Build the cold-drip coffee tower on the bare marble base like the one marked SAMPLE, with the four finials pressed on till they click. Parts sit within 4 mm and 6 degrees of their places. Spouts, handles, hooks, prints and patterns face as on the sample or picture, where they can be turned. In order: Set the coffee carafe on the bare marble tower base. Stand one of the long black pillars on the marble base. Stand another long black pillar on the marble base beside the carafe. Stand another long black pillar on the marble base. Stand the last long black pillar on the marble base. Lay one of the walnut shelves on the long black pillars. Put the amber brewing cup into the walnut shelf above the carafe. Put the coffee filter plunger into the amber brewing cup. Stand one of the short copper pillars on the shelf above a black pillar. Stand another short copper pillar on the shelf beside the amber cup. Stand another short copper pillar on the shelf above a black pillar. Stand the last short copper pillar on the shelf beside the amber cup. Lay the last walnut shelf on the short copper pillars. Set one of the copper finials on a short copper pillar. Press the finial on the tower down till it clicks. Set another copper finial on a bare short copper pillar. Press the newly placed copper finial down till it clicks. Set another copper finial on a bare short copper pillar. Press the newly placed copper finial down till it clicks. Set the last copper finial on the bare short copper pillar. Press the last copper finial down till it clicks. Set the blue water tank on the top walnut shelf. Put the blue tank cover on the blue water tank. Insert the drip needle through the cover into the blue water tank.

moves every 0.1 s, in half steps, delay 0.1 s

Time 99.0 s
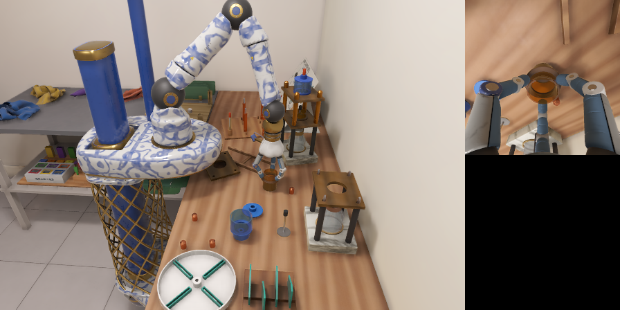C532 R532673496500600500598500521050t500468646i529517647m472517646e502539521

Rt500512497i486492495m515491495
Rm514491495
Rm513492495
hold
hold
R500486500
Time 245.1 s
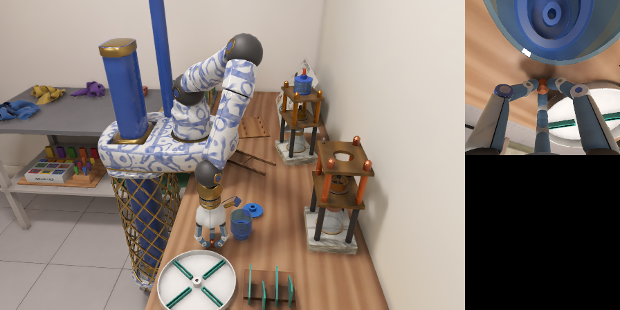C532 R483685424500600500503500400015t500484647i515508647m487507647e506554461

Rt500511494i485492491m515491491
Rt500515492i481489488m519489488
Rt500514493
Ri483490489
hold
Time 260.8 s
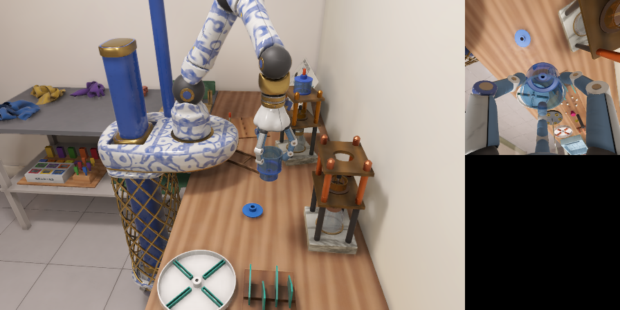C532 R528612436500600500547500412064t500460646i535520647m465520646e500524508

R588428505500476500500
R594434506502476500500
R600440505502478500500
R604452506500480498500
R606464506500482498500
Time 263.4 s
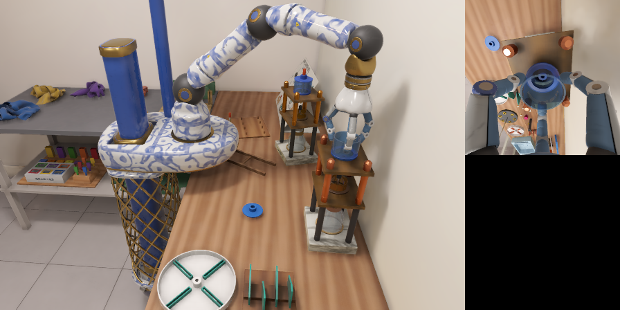C532 R574607437500600499572499431064t500460646i535520647m465519646e522542500

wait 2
Rt500508498i490493497m510493497
Rt500503499i497498499m504498499
Rt500499500i501500500m499500500
Rt500499500i501501500m499501500
Rt500498500i501501500m499501500
Rt500498500i502501500m498501500
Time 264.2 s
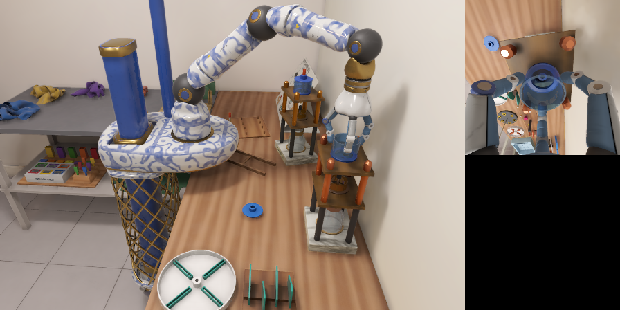C532 R574608437500600499573499431069t500458646i537521646m463521646e522542500

Rt500494500i505502500m495503500
Rt500492500i507504500m493504500
hold
hold
hold
Rm499501500
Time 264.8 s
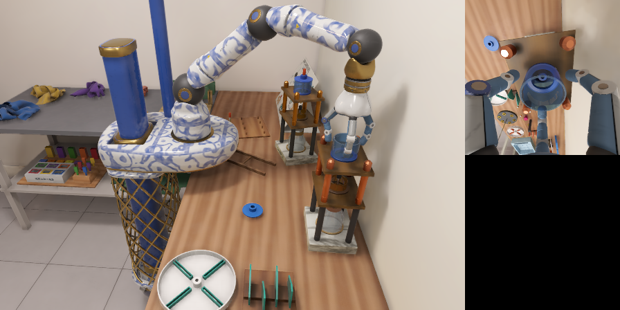C532 R574608437500600499573499431085t500450646i544525646m456525646e522542500

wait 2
R500488500
R500472502
R495452503
R487442504t500503500i497498500m503499500
R466444513500506500500t500509500i492496500m508496500
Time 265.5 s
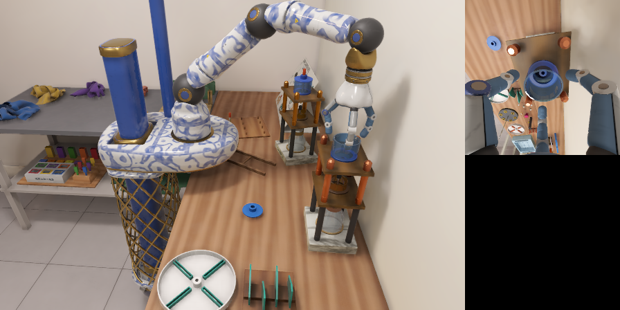C532 R573599438501600499573499431084t500450646i543525646m456525646e519540500

R440458525500512500500t500512500i490494500m511494500
R418480534500516500500t500512500i490494500m510494500e445444554
R405506538500518500500t500511500i490494500m510494500
R405528538502522500500t500510500i490494500m510494500
R407542536502524502500t500502500i497498500m503498500
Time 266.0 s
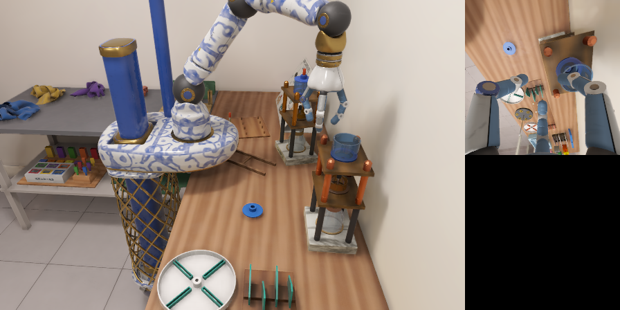C532 R552596447501600499562498421049t500468646i529517646m471517646e503526512

R414556533502524502500t500506499i492496498m508495498
R420564532502526502500t500503500i497498500m503498500
R427572529500528502500i496498499m504498499
R433578528500528500500t500500501i501500501m500500501e470488512
R440584525500526500500t500502500i497498500m503498500
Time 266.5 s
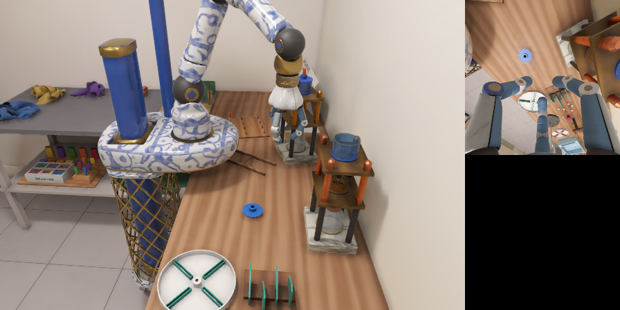C532 R531614455501600499541499409038t500472646i523514646m477514646e489519517

R446588522500528500500t500500501i501500501m499500501
R453592517500528500500t500499500
R459596516502526500500
R466600513502526500500i501501500m499501500
R472600510500524500500
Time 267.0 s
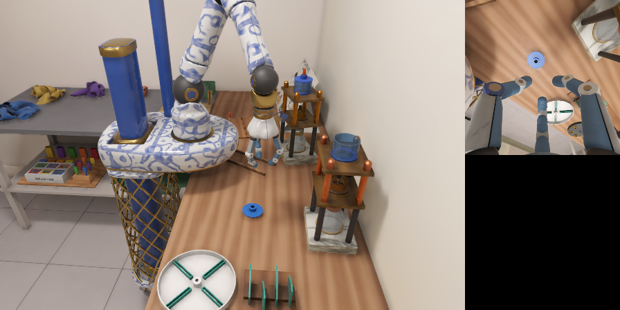C532 R519640460500600500516500401040t500472647i524514647m476514647e497522515

R479602507500522500500e570540468
R481602505500520500500
R487598504500518500500
R491586503500516500500
R496562501500510500500
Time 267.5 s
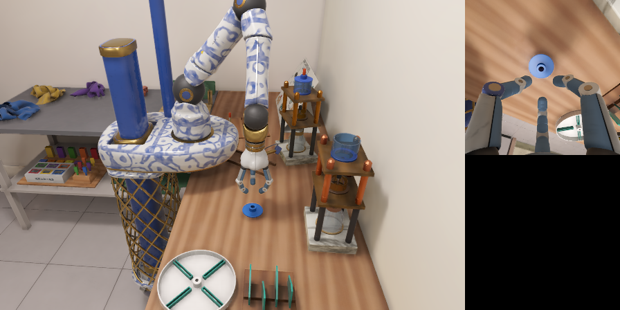C532 R514668462499600500497500400040t500472646i524514646m476514646e514534503

R498536500500504498500
R498516500498502498500
R500504500
hold
hold
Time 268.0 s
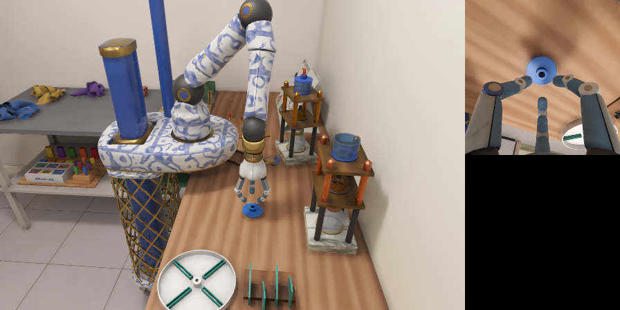C532 R514672462500600499496499400040t500472646i524514646m476514646e515537499

hold
R502512502
R503526505
R504540503
R501548504e520532463
R500542502e517528468
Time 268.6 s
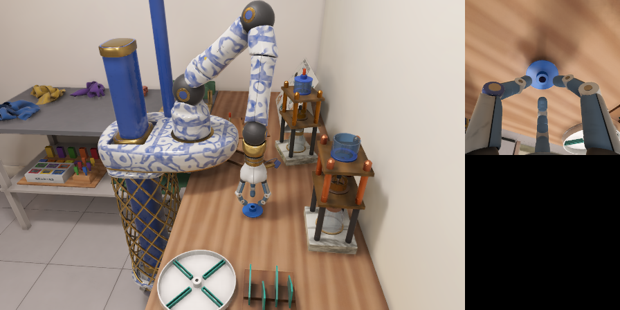C532 R515680463500600500495500400040t500472646i524514646m476514646e519542493

R500528502e508520475
R500514500e502508486
Re499502494
hold
hold
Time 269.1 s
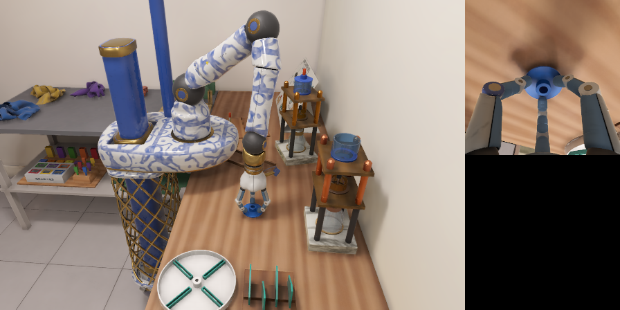C532 R515684463500600500496500400040t500472646i524514646m476514646e520544489

Rt500503500i498499500m502499500
Rt500505500i496498500m504498500
Ri496498500m504498500
Rt500505500i496498500m504498500
Rt500505500i496498500m504498500
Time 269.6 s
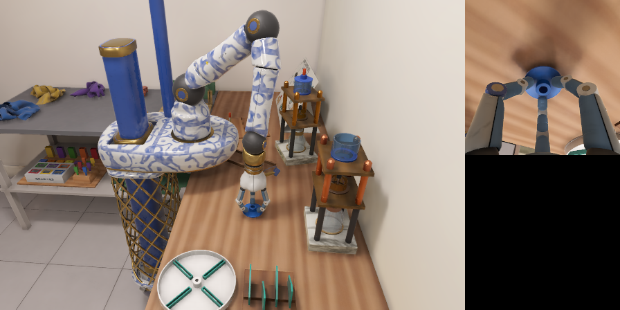C532 R515683463500600499496500400032t500476646i521512646m479512647e520544489

Rt500505500i496498500m504497500
Rt500505500i496498500m504497500
Rt500505500i496497500m504497500
Rt500501499i499499499m501499499
Rt500504498i494496497m507496497
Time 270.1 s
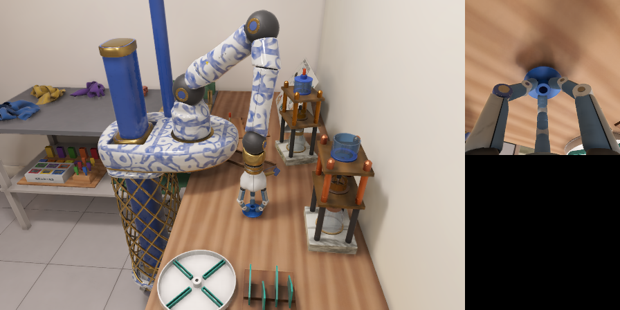C532 R515683463500600499496499400022t500482647i517510647m483510647e520544489

Rt500508496i489493494m512494494
Rt500511495i486492493m514492493
hold
Rm512493493
hold
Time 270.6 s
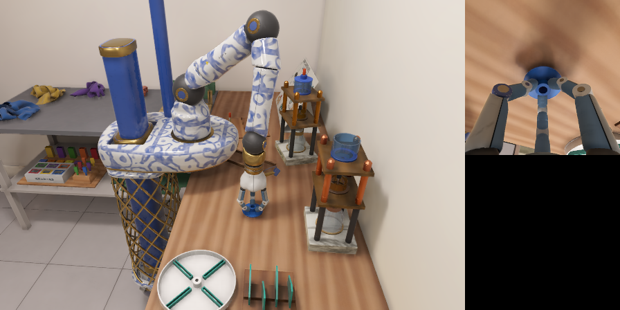C532 R515683463500600499496500400020t500483646i516509646m484509646e520544489

hold
R500486500
R502472500
R502448500500498500500
R504424499500494500500
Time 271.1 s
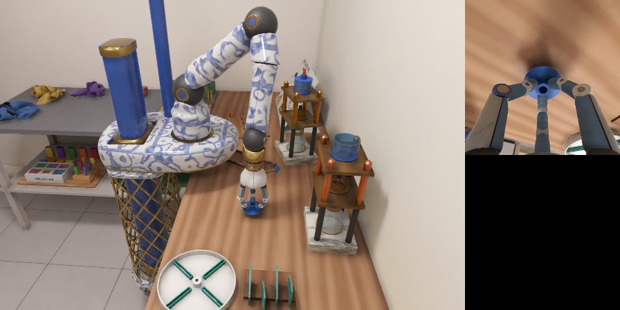C532 R515675463500600499497499400020t500483646i516509646m484509646e517540495

R506408499500488500500
R510398498502486500500
R515394496502482502500
R517394495500480502500
R522396491500478500500
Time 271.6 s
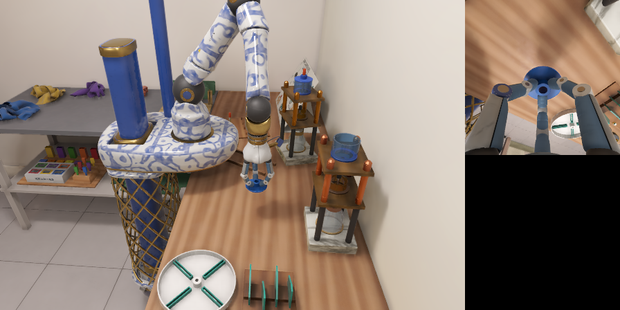C532 R519648462501600500512500401020t500483646i516509646m484509646e503526512

R526398490500478500500
R532400487500476502500e452476525
R537402485500476502500
R543404484500476502500
R547406481500474500500
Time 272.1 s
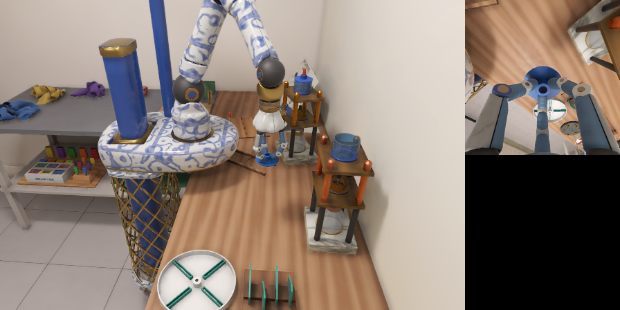C532 R527624458500600500532500405020t500483646i516509646m484509646e490519517

R554410478500474500500
R562414475500474500500
R569420474500474500500
R573426473500474500500
R579434470500474500500
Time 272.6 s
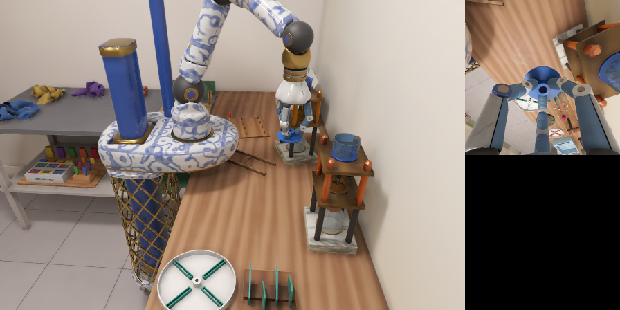C532 R543602452500600499553499415020t500483646i516509646m484509646e495521515

R584444466500476500500e573540475
R590454465500478500500e578548465
R592464466500478500500
R590480465500482498500
R582496468500486498500
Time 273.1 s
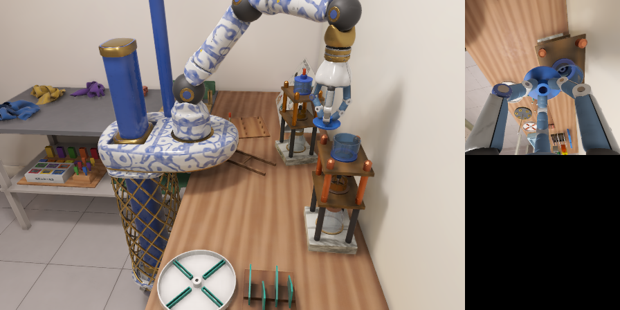C532 R566590442500600499567500426020t500483646i516509646m484509646e514534504

R560504477500490498500
R537508485500492498500
R517506495
R506502499
hold
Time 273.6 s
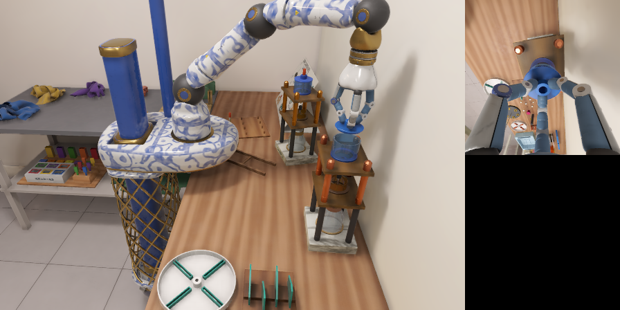C532 R575591439500600500571499430020t500483646i516509646m484509646e519541497

Rm511492494
hold
hold
R498504498498500498500
R497512495495500493500
R495520495491500491500
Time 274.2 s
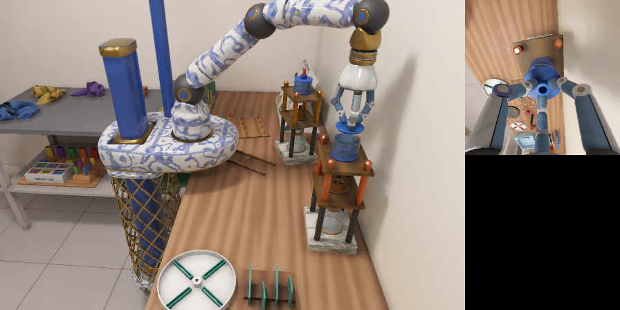C532 R575592438502600499571498430020t500483646i516509646m484508646e518539499

R495522495491500491500
R496520497493500493500
R498516498
R498510502
R497504504
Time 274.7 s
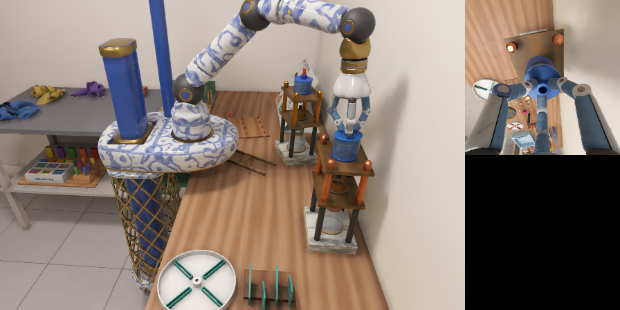C532 R574597437508599493571490430020t500483646i516509646m484508646e516536503

Ri488492493m512494494
R500502500504500503500
R502506498507500507500
R503508496511500508500
R503508496511500508500
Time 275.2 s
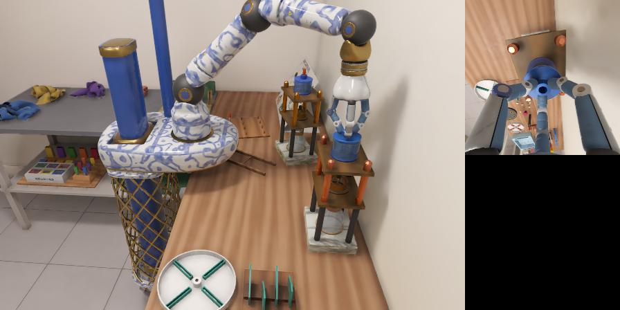C532 R574598438505600497571494430020t500483646i516509646m484509646e518539500

R501508496507500505500
R500504498504500503500
hold
hold
Rt500508496i490495495m508495496
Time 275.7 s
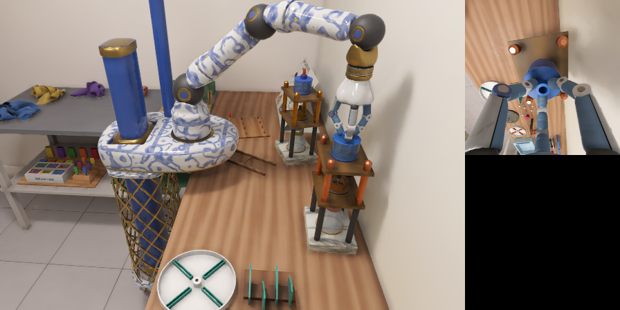C532 R574600437501600501571500430020t500483646i516509646m484509646e520541497

Rt500503499i497498499m503498499
Rt500499500i501500500m499500500
Rt500498500i501500500m499501500
Rt500498500i501501500m499501500
Rt500498500i502501500m498501500
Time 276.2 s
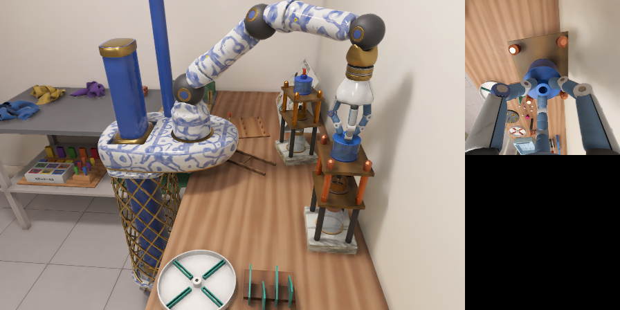C532 R574600437501600501571500430025t500480646i518510646m482510646e520541497

Rt500494500i505503500m495503500
R500500500t500493500i506503500m494503500
Rt500494500m495503500
hold
Rt500498500i501501500
hold
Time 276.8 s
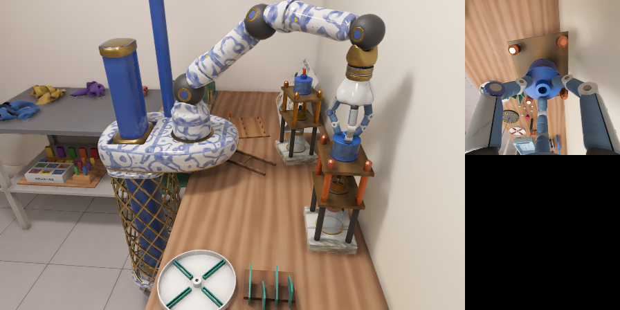C532 R574600437501600501571500430039t500472646i524514646m476514646e520541497

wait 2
R500486500
R499474506t500502500i498499500m502499500
R488472524t500504500i496498500m504498500
R474478549t500504500e474464551
R462490575t500504500i496498500m504498500
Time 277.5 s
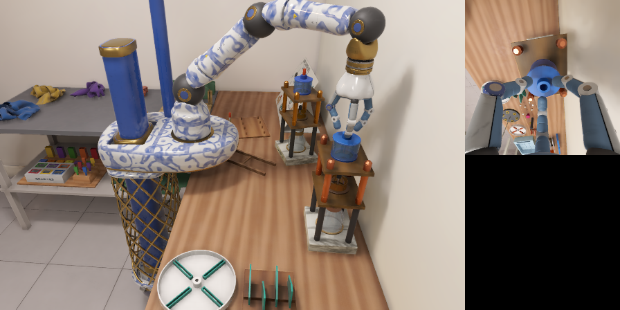C532 R571595443502600501571500430033t500475646i521512646m479512646e516537502

R456504590498500500500t500502499i497498499m502499499
R451514598498500500500t500506498i492495497m508496497
R448518599498500500500t500501500i499499500m501500500
R451520598498500500500t500503499i496498498m504497498
R451522598498500500500t500499502i502502502m498501502
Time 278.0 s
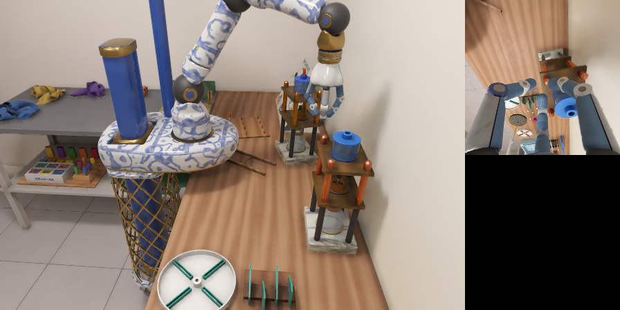C532 R560598466503600499572497430023t500480645i516509645m484510645e495521520

R451524596498500500500t500501500i499499500m501499500
R451524596498500500500t500505499i494496498m506497498
R453526598498500502500t500499501i502501501m498501501
R453528598498500502500t500498501
R453528598498500500500
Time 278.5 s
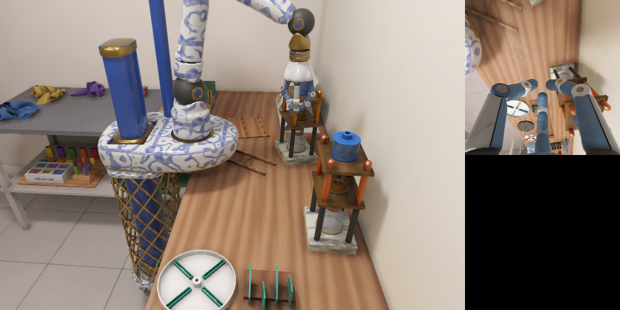C532 R546605492504600495572494431019t500481646i515508645m485509645e468514513

R451528598498500500500m498501501
R450528600498500500500
R452530600498500500500
R453530598498500502500
R453532598498500502500
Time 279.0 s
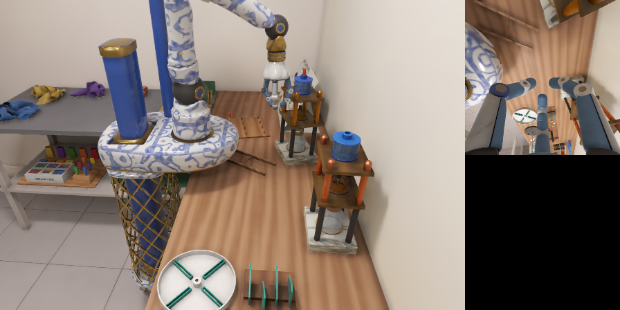C532 R532614521505599491572490432026t500479647i518510647m482511647e460515505

R453532596498500500500
R451532598498500500500
R453532598498500500500
R453536598498500500500
R453536598498500500500
